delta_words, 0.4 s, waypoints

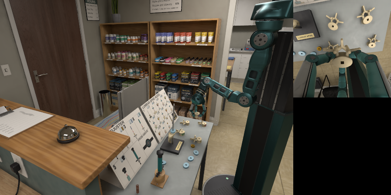R 350 596 1133, 0 100 0, 91 0 41, 37, tips 0 -26 152, 24 14 152, -23 13 152. Base. Camera 780, -1 37 93, 100 3 0

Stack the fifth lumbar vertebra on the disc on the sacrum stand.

R left 84 up 116 near 39 ccw 3 close 15t500512495i483492493m516491493 B500500500
